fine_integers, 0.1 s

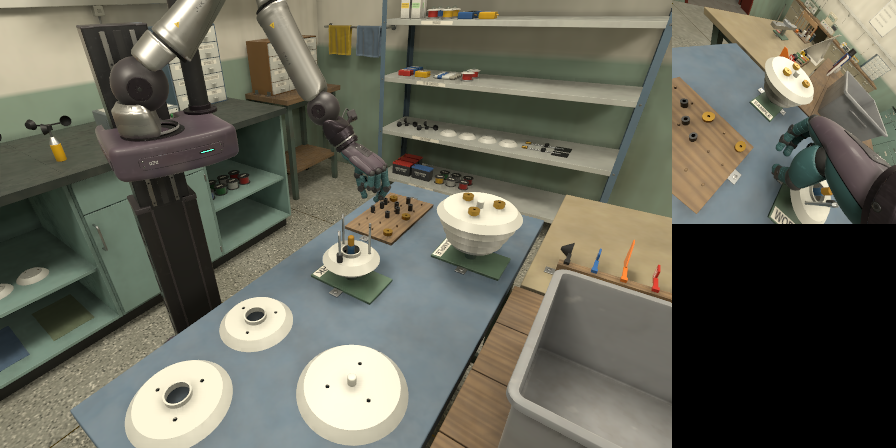R 377 405 153, 1 1 -100, 88 48 1, 19, tips 15 30 125, 23 64 125, 6 64 125, -10 40 66, -22 39 59. Base. Camera 1017 -152 577, -70 49 -51, 59 81 -3
37693,40462,15332,16023,26912,180,1876,1509,2985,12461,2327,6373,12527,637,6350,12485,-971,3974,6556,-2158,3900,5930,0,0,0

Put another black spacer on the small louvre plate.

34399,46188,12449,14134,28017,57,1874,1526,2993,12462,2325,6379,12525,635,6357,12482,-972,3973,6566,-2053,3882,5909,-7,11,0
